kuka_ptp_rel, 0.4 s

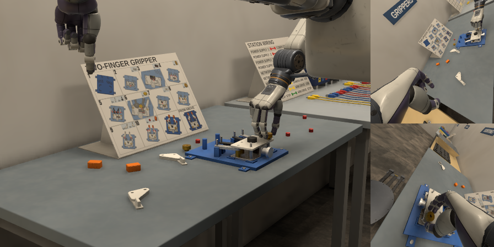R joints 102 42 -147 121 71 -8 -2, 367 -124 869, 0 0 -100, 11 99 0, 30, tips 15 24 125, 24 69 125, 6 69 125, -10 40 66, -21 39 59. L joints 82 115 -74 112 120 -68 -41, 338 501 1129, 0 -1 -100, -82 58 0, 17, tips 15 -25 124, 15 -70 126, 7 -44 74, -10 -40 66, -22 -39 59. Torso joints 758. Base. Camera -401 1024 1233, 67 -70 -24, -72 -69 -2

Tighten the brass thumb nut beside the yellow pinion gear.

R: PTP_REL {A1 -5.48, A2 4.47, A3 8.77, A4 -2.61, A5 30.83, A6 -9.96, A7 -39.86}
L: PTP_REL {A1 0.01, A2 0.10, A3 0.02, A4 0.21, A5 -0.04, A6 0.06, A7 0.10}
L: GRIP(17.3)
